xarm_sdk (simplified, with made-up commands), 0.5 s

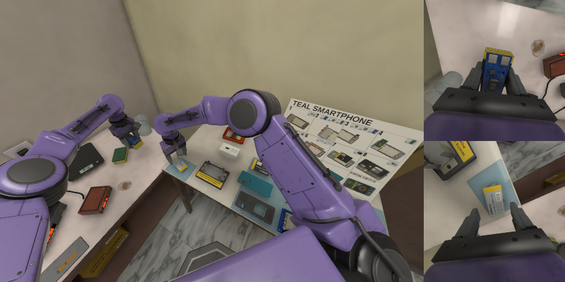R 552 10 76, 0 0 -100, -41 91 0, 68. L 683 202 109, 0 0 -100, -67 74 0, 51. Base. Head -18 48. Camera 126 -24 628, 64 -21 -74, -31 -95 0
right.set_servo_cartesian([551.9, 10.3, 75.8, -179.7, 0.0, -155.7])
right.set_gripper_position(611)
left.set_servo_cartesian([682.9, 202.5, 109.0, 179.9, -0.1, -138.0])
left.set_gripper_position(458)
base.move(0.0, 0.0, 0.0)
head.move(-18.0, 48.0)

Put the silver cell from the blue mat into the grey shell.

right.set_servo_cartesian([552.2, 12.6, 63.5, -179.9, 0.2, -155.7])
left.set_servo_cartesian([682.5, 202.1, 110.1, 179.9, -0.1, -138.0])
left.set_gripper_position(380)
